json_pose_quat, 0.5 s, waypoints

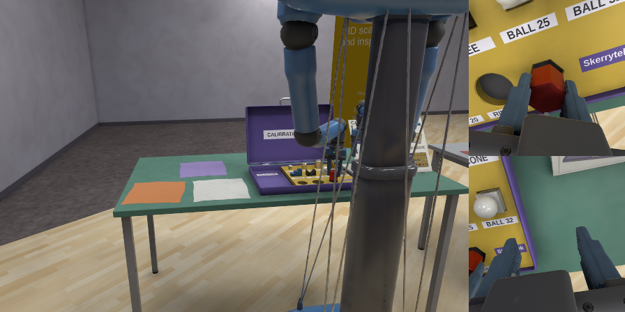R 451 -240 137, 0 0 -100, 0 -100 0, 64. L 387 -81 69, 0 0 -100, -49 -87 0, 36. Base. Camera -1000 565 594, 95 -12 -29, -13 -99 -1
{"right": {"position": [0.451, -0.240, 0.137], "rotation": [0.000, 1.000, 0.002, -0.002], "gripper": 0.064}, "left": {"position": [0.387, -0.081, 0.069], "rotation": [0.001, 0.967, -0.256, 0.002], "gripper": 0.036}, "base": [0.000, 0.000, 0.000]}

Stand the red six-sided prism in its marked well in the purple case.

{"right": {"position": [0.450, -0.240, 0.137]}, "left": {"position": [0.387, -0.081, 0.065], "rotation": [0.001, 0.967, -0.256, 0.003], "gripper": 0.026}}
